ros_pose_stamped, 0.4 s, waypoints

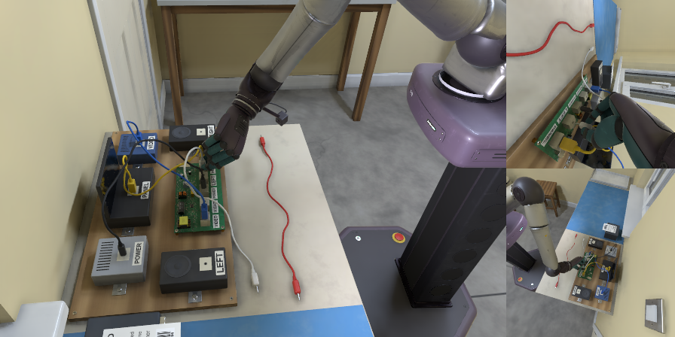R 607 44 82, 75 4 -66, -8 100 -4, 1, tips 18 35 124, 16 57 125, 6 45 62, -10 43 56, -22 42 51. Base. Camera 545 690 656, -5 -74 -68, -100 4 3
pose: {position: {x: 0.6070, y: 0.0445, z: 0.0818}, orientation: {x: -0.047, y: 0.910, z: -0.001, w: 0.413}}
gripper: {position: 0.0010}
thumb: {thumb_x: 0.0177, thumb_y: 0.0348, thumb_z: 0.1243}
index: {index_x: 0.0162, index_y: 0.0569, index_z: 0.1254}
middle: {middle_x: 0.0063, middle_y: 0.0448, middle_z: 0.0623}
ring: {ring_x: -0.0105, ring_y: 0.0427, ring_z: 0.0557}
little: {little_x: -0.0220, little_y: 0.0416, little_z: 0.0507}
base: {forward: 0.0000, left: 0.0000, turn_left: 0.000}

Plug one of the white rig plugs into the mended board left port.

pose: {position: {x: 0.6088, y: 0.0454, z: 0.0771}, orientation: {x: -0.050, y: 0.910, z: -0.010, w: 0.412}}
gripper: {position: 0.0000}
thumb: {thumb_x: 0.0181, thumb_y: 0.0454, thumb_z: 0.1212}
index: {index_x: 0.0178, index_y: 0.0467, index_z: 0.1217}
middle: {middle_x: 0.0063, middle_y: 0.0448, middle_z: 0.0621}
ring: {ring_x: -0.0107, ring_y: 0.0430, ring_z: 0.0553}
little: {little_x: -0.0215, little_y: 0.0415, little_z: 0.0509}
base: {forward: -0.0001, left: 0.0001, turn_left: 0.000}
